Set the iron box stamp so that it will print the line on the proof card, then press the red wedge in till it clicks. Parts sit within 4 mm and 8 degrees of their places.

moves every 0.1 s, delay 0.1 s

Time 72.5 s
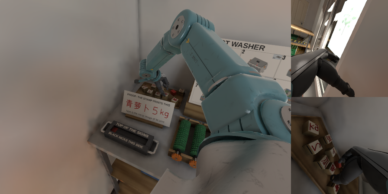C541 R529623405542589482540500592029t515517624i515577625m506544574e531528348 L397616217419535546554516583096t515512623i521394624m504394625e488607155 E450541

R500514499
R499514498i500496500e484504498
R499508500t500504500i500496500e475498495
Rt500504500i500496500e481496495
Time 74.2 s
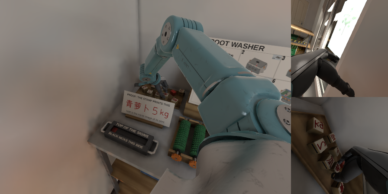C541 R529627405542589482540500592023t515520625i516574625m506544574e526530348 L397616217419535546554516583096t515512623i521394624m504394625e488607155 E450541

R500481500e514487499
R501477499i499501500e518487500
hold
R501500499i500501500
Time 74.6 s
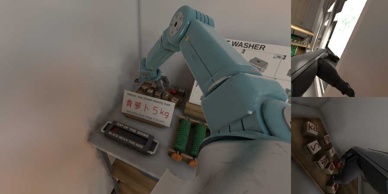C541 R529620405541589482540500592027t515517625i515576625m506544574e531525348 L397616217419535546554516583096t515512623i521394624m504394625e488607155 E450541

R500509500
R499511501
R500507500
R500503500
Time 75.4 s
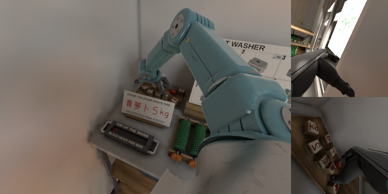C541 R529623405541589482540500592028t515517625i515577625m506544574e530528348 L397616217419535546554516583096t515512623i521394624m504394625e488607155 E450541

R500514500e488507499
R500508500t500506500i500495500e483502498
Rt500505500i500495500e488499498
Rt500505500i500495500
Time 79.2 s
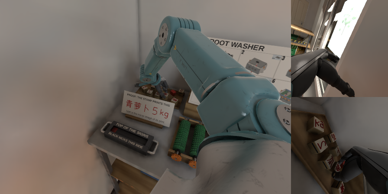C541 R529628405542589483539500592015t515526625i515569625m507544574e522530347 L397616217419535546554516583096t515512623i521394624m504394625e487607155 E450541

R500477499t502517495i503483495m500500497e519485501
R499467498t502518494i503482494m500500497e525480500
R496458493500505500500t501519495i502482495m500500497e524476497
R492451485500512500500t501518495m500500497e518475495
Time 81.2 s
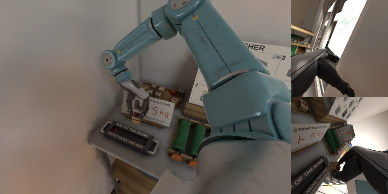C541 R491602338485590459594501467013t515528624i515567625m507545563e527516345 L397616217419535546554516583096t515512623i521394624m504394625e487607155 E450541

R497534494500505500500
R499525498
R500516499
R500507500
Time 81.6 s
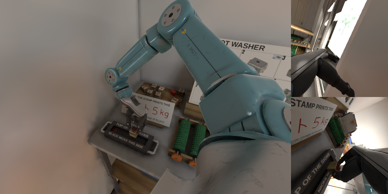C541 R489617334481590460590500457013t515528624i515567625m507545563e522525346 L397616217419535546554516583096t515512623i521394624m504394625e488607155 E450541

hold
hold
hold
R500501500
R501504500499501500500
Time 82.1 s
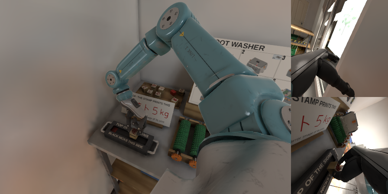C541 R489618334480590460590501457013t515528624i515567625m507545563e522525346 L397616217419535546554516583096t515512623i521394624m504394625e488607155 E450541

R501506500
R502506500
R501505500
R501505500
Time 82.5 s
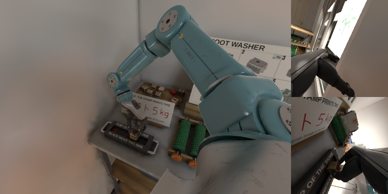C541 R489621334480589459590500457013t515528624i515567625m507545563e522527347 L397616217419535546554516583096t515512623i521394624m504394625e488607155 E450541

R500506500
R500506501
R500506501
R501505500
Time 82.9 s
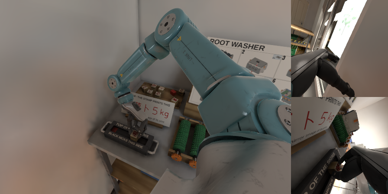C541 R490623334480589459590500457013t515528624i515567625m507545563e521528347 L397616217419535546554516583096t515512623i521394624m504394625e488607155 E450541

R502504499e496499499
R502502499e497498499
R501501499
hold
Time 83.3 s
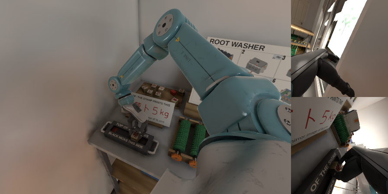C541 R490624334480589459590500457013t515528624i515567625m507545563e520528347 L397616217419535546554516583096t515512623i521394624m504394625e488607155 E450541

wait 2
Rt501510498i501490498
R500501500t500501500i500499500
R500500500t500499500i500501500
Rt500499500i500502500
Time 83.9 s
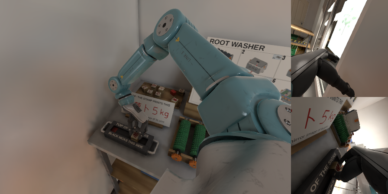C541 R490624334480589459590500457014t515527624i515567625m507545563e520528347 L397616217419535546554516583096t515512623i521394624m504394625e488607155 E450541

R500499500t500498500i500502500
R500497500t500498500i500502500
R500491500t500491500i500507500m500499504
R501483500500501500500m500500506
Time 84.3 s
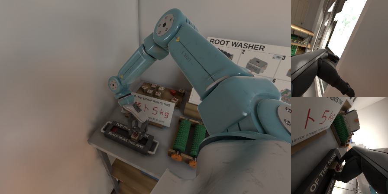C541 R490623334480589459590500457018t515524624i515570625m507545564e521527347 L397616217419535546554516583096t515512623i521394624m504394625e488607155 E450541

R503475502500505501500m500500506
R506470505500510501500m500500506
R510469509500519500500m500499505
R513471512499527500500
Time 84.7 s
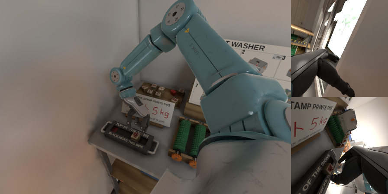C541 R491614335476589461587501450028t515517624i515576625m507544570e527522347 L397616217419535546554516583096t515512623i521394624m504394625e488607155 E450541

R516476514499531500500
R517480516499532500500
R518482517500532500500
R518484517500532500500
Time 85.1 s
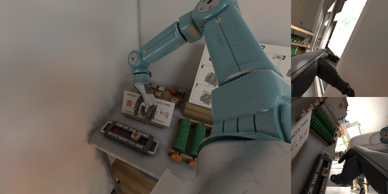C541 R497604341462589474558501419028t515517624i515577625m507543574e547518346 L397616217419535546554516583096t515512623i521394624m504394625e487607155 E450541

R518486517500532500500m500500501
R518488517500531500500e545505485
R517490517500531500500e540503483
R517491518500531500500e532495481
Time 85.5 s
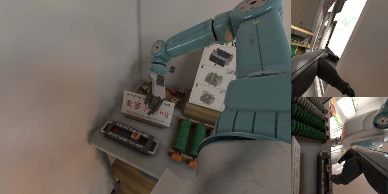C541 R505597350454589497510501400028t515517624i515577625m507543574e572519338 L397616217419535546554516583096t515512623i521394624m504394625e487607155 E450541

R517492518499532500500e523486481
R517493519500532500500
R517495518500532500500
R518496518500532500500
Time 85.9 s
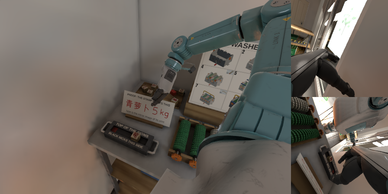C541 R511594358456589515469500405028t515517624i515577625m507543574e579515332 L397616217419535546554516583096t515512623i521394624m504394625e487607155 E450541

R518497519500531500500
R517499519500531500500
R516501519500532500500
R516501519500532500500
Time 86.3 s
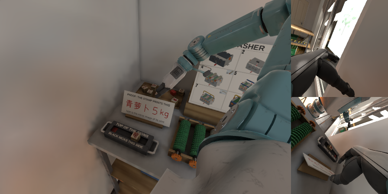C541 R519593366467589533430500429028t515517624i515577625m507543574e584508325 L397616217419535546554516583096t515512623i521394624m504394625e487607155 E450541

R516502519500531500500
R515504519500531500500
R515507519500532500500
R515509519500532500500
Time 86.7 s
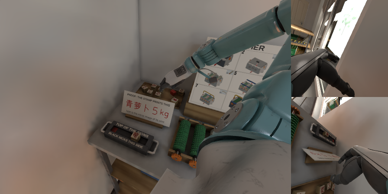C541 R527594376488589544404500474028t515517624i515577625m507543574e587505319 L397616217419535546554516583096t515512623i521394624m504394625e487607155 E450541

R515511520500532500500
R514514520500531500500
R513518519500531500500
R513522518501532500500
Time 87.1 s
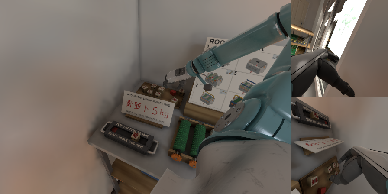C541 R533599383506589545401499514028t515517624i515577625m507543574e588506320 L397616217419535546554516583096t515512623i521394624m504394625e487607155 E450541

R512527517501531500500
R510531516500528500500
R507534512500521500500
R505534508501514499500
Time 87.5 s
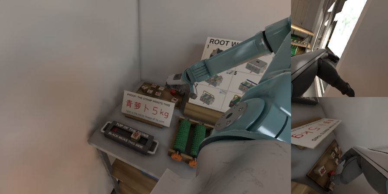C541 R539610390524589538417499555028t515517624i515577625m507543574e589518325 L397616217419535546554516583096t515512623i521394624m504394625e487607155 E450541

R503528505501507499500
R501520502
R500511500
hold
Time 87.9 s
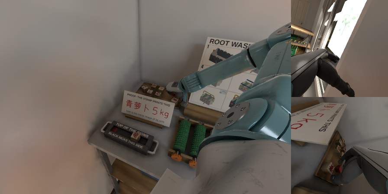C541 R541622392530589535425500566028t515517624i515577625m507543574e589529330 L397616217419535546554516583096t515512623i521394624m504394625e487607155 E450541

hold
hold
R500507501500499500500t500505500i500495500
R500514502499498500500
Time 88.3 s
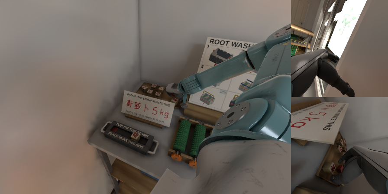C541 R541623392530589535425499566028t515517624i515577625m507543574e588529330 L397616217419535546554516583096t515512623i521394624m504394625e488607155 E450541

R500516501i500495500
R500512500t500504500i500494500
R500506500t500504500
R500502500i500494500
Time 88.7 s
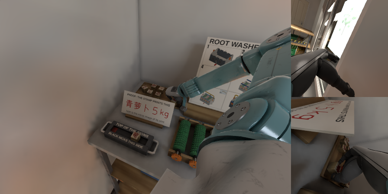C541 R541629392529589535424500564020t515522624i515570626m507543574e588533331 L397616217419535546554516583096t515512623i521394624m504394625e487607155 E450541

Rt500504500i500494500
Rt500504500i500494500
Ri501496499
Rt501511497i502489496m500500497
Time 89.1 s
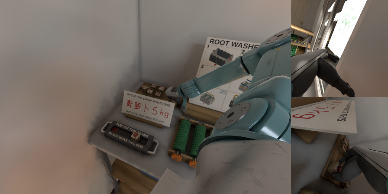C541 R541629393529589535424500564016t515524625i515566626m507543574e588534332 L397616217419535546554516583096t515512623i521394624m504394625e488607155 E450541

Rt502518495i503482494
Rt502520494i503481493m500500497
R500498500t502520494i503481494m500500497
R500491500m500500497
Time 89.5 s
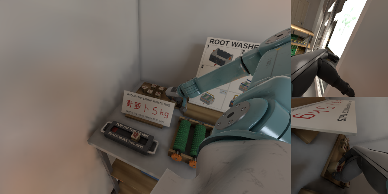C541 R541629392529589535424500564014t515526624i515565625m507544571e588534332 L397616217419535546554516583096t515512623i521394624m504394625e487607155 E450541

R500481500500500501500m500500497
R498470499t502519495m500500497
R494460498501497500500
R485452493500489500500m500500497
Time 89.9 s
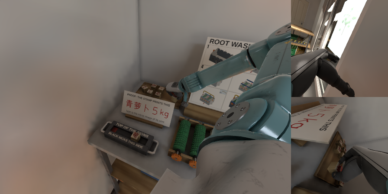C541 R540617392528589535423499563013t515526624i516565625m507544567e589525329 L397616217419535546554516583096t515512623i521394624m504394625e487607155 E450541

R475448488500481500500
R466451481500474500500m500500497
R461459475500470500500
R460468470500468500500
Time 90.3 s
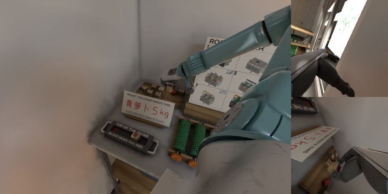C541 R528599386517589542408499539013t515526624i516565625m507544565e587511324 L397616217419535546554516583096t515512623i521394624m504394625e487607155 E450541

R462476467500467500500m500501498
R465484464500466500500
R469490461500467500500
R473496458499467500500
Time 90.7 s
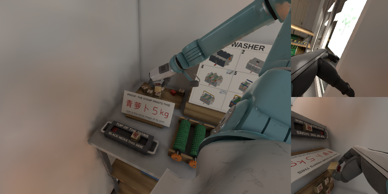C541 R512589372496589546400500492014t515526624i516565625m507545563e579498322 L397616217419535546554516583096t515512623i521394624m504394625e488607155 E450541

R476501456499467500500
R481507455500467500500
R485513453500467500500
R489522452500467500500
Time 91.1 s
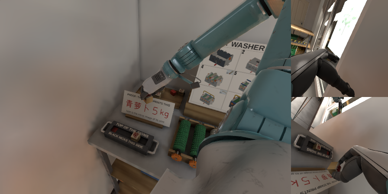C541 R501592351473589538419501442014t515526624i516565625m507545562e574496324 L397616217419535546554516583096t515512623i521394624m504394625e488607155 E450541

R493530452499468500500
R497538458499472500500
R500543466500476500500
R501542477500484500500
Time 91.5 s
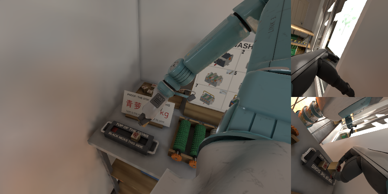C541 R499604334461589525446500416014t515526624i516565625m507545562e571503331 L397616217419535546554516583096t515512623i521394624m504394625e488607155 E450541

R501538487500492500500
R501530495500497499500
R501521499
R500511500
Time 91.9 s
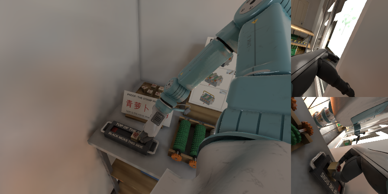C541 R499620329459589521457501410014t515526624i516565625m507545562e568518340 L397616217419535546554516583096t515512623i521394624m504394625e488607155 E450541

hold
hold
hold
R499500501499500500500
R497501502
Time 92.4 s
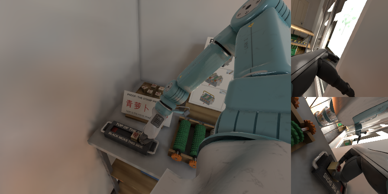C541 R499621329459589520456501410014t515526624i516565625m507545562e568519341 L397616217419535546554516583096t515512623i521394624m504394625e487607155 E450541

R497503502499500500500
R498504501
R500505501
R500506500
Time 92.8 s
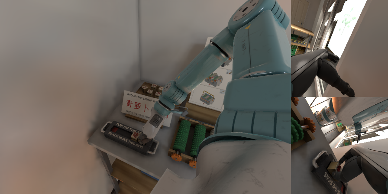C541 R498622329459589519456500410014t515526624i516565625m507545562e567520341 L397616217419535546554516583096t515512623i521394624m504394625e488607155 E450541

R500506500
R501506500
R501505500
R502503499
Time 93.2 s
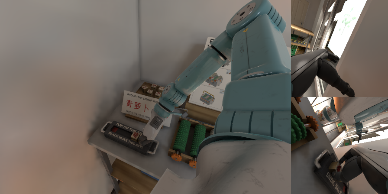C541 R498624329459589519457500410014t515526624i516565625m507545562e567522342 L397616217419535546554516583096t515512623i521394624m504394625e488607155 E450541

hold
R501500500
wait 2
R500501500t502512498i501488497
Rt500502500i500498500
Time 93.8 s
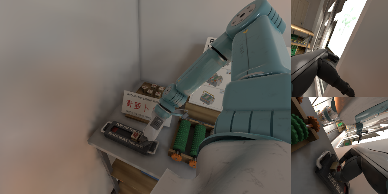C541 R499625329459589519456500410014t515526624i516565625m507545562e567523342 L397616217419535546554516583096t515512623i521394624m504394625e488607155 E450541

Rt500499500i500501500
R500499500t500499500i501501500
R500498500t500498500i501501500
R500497500t500498500i500502500
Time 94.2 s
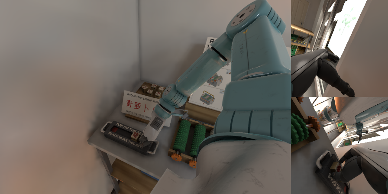C541 R499625329459589520456500410017t515524625i515567626m507545562e567523342 L397616217419535546554516583096t515512623i521394624m504394625e487607155 E450541

R500491500t500492499i500508499m500499503
R501483500501500500500t500492500i499509500m500499506
R501472501501501500500t500495500
R502463505501504500500m499500506
